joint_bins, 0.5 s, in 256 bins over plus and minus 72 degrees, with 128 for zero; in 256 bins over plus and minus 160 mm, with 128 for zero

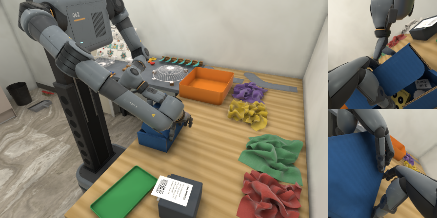R joints 69 31 -110 45 -19 49 81, 594 -65 62, -7 0 -100, 2 100 0, 96, tips 17 -13 122, 28 99 125, 6 107 124, -18 107 121. L joints 21 15 -67 96 -25 -80 82, 499 -39 103, 23 4 -97, -97 -10 -24, 94, tips 17 7 123, 29 -102 125, 6 -103 125, -18 -103 121. Torso joints 770. Base. Camera 894 -688 639, -42 72 -55, 88 48 -4

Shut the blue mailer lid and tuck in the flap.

128 128 128 128 128 128 128 255 128 128 128 128 126 129 128 128 128 128 128 128 131 124 139 130 154 123 110 205 128 127 128 128 130 128 128 129 128 128 128 128 128 128 128 128
